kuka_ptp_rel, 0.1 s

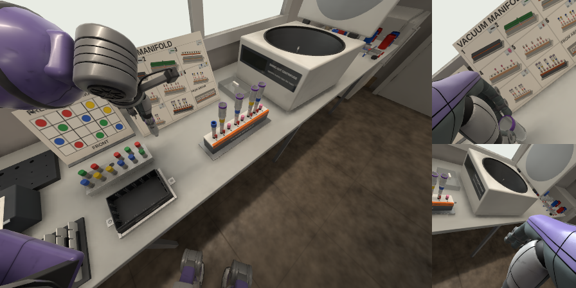R joints 49 77 33 131 89 -109 35, 358 -352 1113, 0 0 -100, 100 0 0, 96, tips 15 -12 123, 21 106 124, 4 106 125, -13 107 122. L joints 136 65 -104 140 61 -103 117, 420 260 953, 0 0 -100, -70 -71 0, 19, tips 15 -31 124, 23 -66 125, 6 -65 125, -10 -42 56. Torso joints 375. Base. Head 12 54. Camera 174 15 1244, 57 12 -81, 21 -98 0

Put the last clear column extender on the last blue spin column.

R: PTP_REL {A1 0.09, A2 0.14, A3 -0.01, A4 -0.04, A5 0.12, A6 0.04, A7 0.05}
L: PTP_REL {A1 -0.12, A2 -5.72, A3 1.05, A4 -2.93, A5 1.63, A6 -0.42, A7 1.26}
L: GRIP(4.6)
